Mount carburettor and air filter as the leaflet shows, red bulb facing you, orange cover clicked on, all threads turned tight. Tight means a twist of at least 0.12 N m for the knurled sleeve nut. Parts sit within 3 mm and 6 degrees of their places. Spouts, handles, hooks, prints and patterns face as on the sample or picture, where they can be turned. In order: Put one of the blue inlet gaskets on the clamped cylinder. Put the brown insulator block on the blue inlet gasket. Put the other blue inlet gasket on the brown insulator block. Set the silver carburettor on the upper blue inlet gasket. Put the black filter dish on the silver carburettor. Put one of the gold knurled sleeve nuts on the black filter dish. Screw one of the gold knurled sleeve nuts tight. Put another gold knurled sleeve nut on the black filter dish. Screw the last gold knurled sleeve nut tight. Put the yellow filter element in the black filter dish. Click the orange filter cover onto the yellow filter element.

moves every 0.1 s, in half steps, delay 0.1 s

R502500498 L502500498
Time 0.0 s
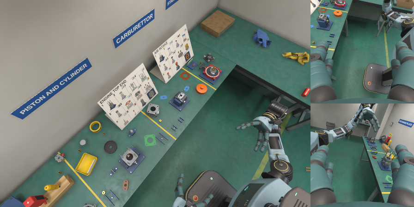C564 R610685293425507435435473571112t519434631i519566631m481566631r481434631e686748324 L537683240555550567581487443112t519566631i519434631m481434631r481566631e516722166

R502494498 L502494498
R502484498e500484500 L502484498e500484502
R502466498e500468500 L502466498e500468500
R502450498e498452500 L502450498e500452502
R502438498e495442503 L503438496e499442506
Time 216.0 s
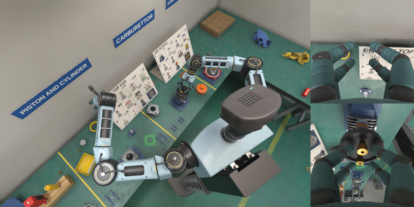C564 R547735393479592468584500446026t519479631i519521631m481520631r481479631e631673389 L414699352450577540563500578026t518521631i519479631m481478631r481521631e449672255

R515498495500366500500
R515498499500366500500
R514498503500366500500
R513500505500366500500
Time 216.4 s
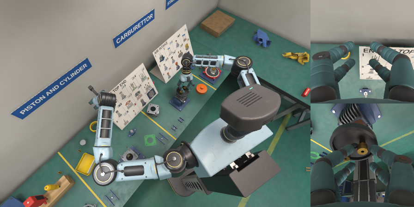C564 R550735393513592464594500534026t519479631i519521631m481521631r481479631e617673390 L414700352450577540563500578026t518521631i519479631m481478631r481521631e449672255

R513500507500366500500
R511498508500366500500
R508498512500366500500
R506498511500366500500t499500500e484480499
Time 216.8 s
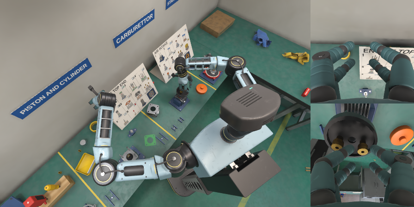C564 R552735395536592485540500592026t519479631i519521631m481521631r481479631e608671390 L414700352450577540563500578026t518521631i519479631m481478631r481521631e449672255

R504500511500366500500e498476500
R500500512500366500500e508476502
R498500512500366500500t500506500i500495500m500495500r500505500e524474503
R496498509500366500500e532480505
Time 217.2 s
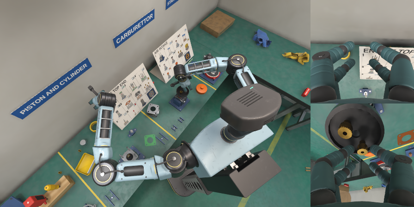C564 R552735398536592516460500592025t518479631i519521631m481521631r481479631e607668389 L414699352450577540563500578026t518521631i519479631m481478631r481521631e449672255

R494498507500370500500t500506500i500495500m500495500r500505500e542484505
R495498505500388500500t500505500i500495500m500495500r500505500e546482504
R498500502500418500500t500501499i500495500m500495500r500505500
R500498500500474500500t500504498i500495498m500496498r500504498
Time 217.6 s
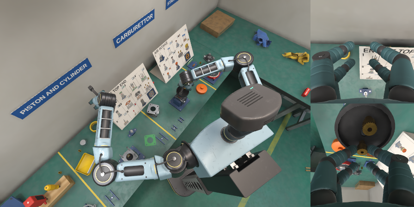C564 R550735400515592536408500540014t518485632i519515631m481515631r481485631e614664390 L414700352450577540563500578026t518521631i519479631m481478631r481521631e449672255

R504500499498528500500t500512494i500483492m500485493r500515493
R507500495498580500500t500519491i500472485m500476486r500524486
R510498492500616500500t500521490i500470483m500476486r500524486
R511498488500636500500
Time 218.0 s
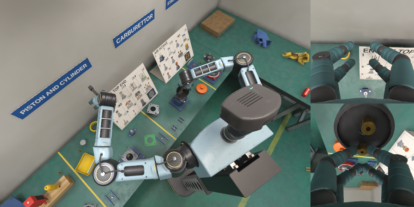C564 R551735399522592531418500557010t518487630i519513630m481506627r481495627e613664390 L414700352450577540563500578026t518521631i519479631m481478631r481521631e449672255

R509498488502642500500t500518492i500474486m500483491r500517491
R507498485500642500500t500520491i500471484m500481489r500519489
R505498485500642500500r500519488
R501498484500642500500m500481488
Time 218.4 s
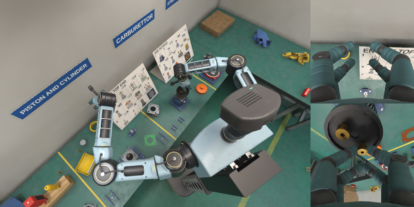C564 R552735397538592508479500598010t518487630i519513630m481505627r481495627e607668389 L414700352450577540563500578026t518521631i519479631m481478631r481521631e449672255

R499498485500642500500i500471483
R497498487500642500500
R494498489500642500500e540510506
R492498490500642498500
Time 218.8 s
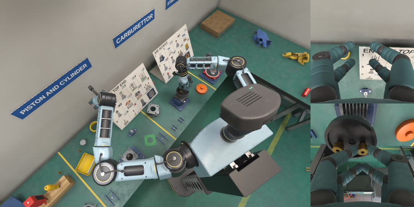C564 R551735394527592473569501572009t518488630i519514631m481505627r481495627e609672390 L414700352450577540563500578026t518521631i519479631m481478631r481521631e449672255

R491498492500642498500
R489498496500642500500
R490498498500642500500
R489498502500644500500
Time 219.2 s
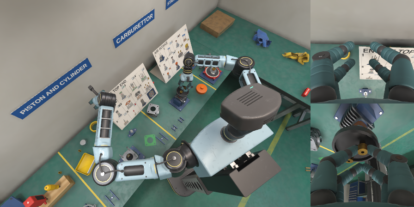C564 R549735393502592462600500505009t518488630i519514631m481505627r481495627e620673390 L414700352450577540563500578026t518521631i519479631m481478631r481521631e449672254

R491498504500644500500
R492498507500644502500e574484487
R494498507500642502500
R496498509500642502500
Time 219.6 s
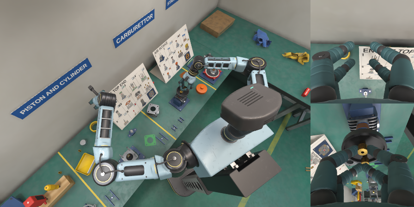C564 R546735394469593478559501419009t518488630i519514630m481505627r481495627e635673389 L414699352450577540563500578026t518521631i519479631m481478631r481521631e449672254

R498498510498642502500
R502498511498642502500
R504498509500638502500t501515493i500477488m500485491r500515491
R505496507500620500500t500505498i500492497m500495498r500505498
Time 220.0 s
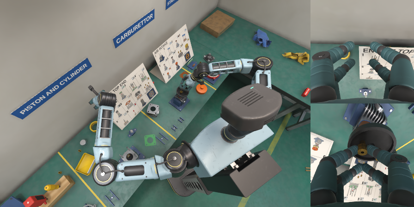C564 R545735397462592505488500401009t518488631i519513630m481505627r481495627e641670387 L414699352450577540563500578026t518521631i519479631m481478631r481521631e449672255

R503496505502594500500t500499500i500501500m500501500r500499500e469498510
R504498503502558500500t500497500i500504500m500503500r500497500
Rt500496500i500505500m500505500r500495500
Rt500494500i500507501m500509502r500491502
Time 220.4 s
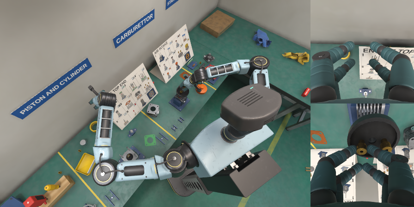C564 R546735399471592527432500427016t518484631i519516630m481508628r481492628e637670388 L414700352450577540563500578026t518521631i519479631m481478631r481521631e449672255

Ri500504501m500510503r500490503
Rm500509503r500491503
R502498500500496500500t501499500i500501500r500494502
R500498498500476500500m500504501r500496501
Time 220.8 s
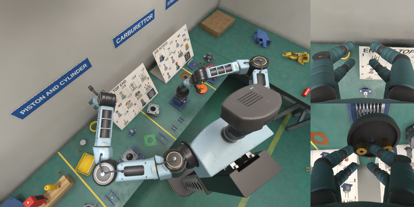C564 R546735399472592527431500428026t518479631i519520631m481518630r481482631e637670388 L414699352450577540563500578026t518521631i519479631m481478631r481521631e449672255

R499498494500448500500
R500500490498412500500
R500500488498384500500e522498494
R500498488500366500500r500499500e509500498
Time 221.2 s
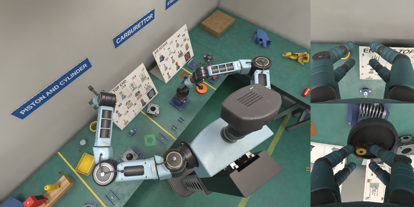C564 R545735397465593515461500408026t519479631i519521631m481521631r481480631e640670387 L414700352450577540563500578026t518521631i519479631m481478631r481521631e449672255

R500498488502358502500e493502503
R503498486500356502500e472510508
R505498485500356502500
R509498486500356502500
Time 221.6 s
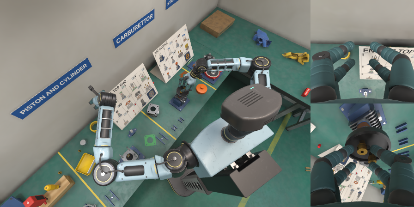C564 R545735395464593488533500406026t519479631i519521631m481520631r481479631e639670388 L414699352450577540563500578026t518521631i519479631m481478631r481521631e449672255

R511498488500356502500
R514498491500356502500
R514498493500356502500
R515498497500356500500
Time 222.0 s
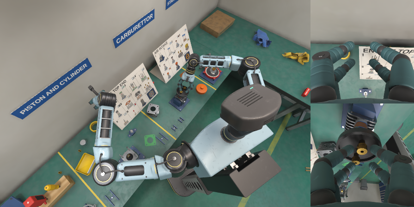C564 R548735393490592463597500475026t519479631i519521631m481521631r481479631e628673390 L414699352450577540563500578026t518521631i519479631m481478631r481521631e449672255

R516500501500356500500
R516500503500358500500e421488496
R513500507500358500500
R512498509502358500500
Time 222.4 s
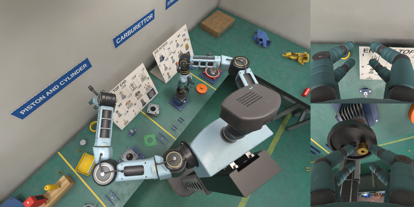C564 R551735393522592468581501558026t519479631i519521631m481521631r481479631e613673390 L414700352450577540563500578026t518521631i519479631m481478631r481521631e449672255

R510498510502356500500
R508498512500356500500
R503498513500356500500
R500500512500358500500
